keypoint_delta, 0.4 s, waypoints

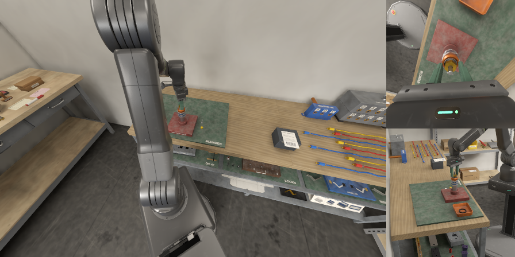R -74 516 605, 0 100 0, -27 0 96, 38. Base. Camera 708, 0 77 63, 100 0 0

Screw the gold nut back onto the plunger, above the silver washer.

R501500499535500533462500470 B500500500
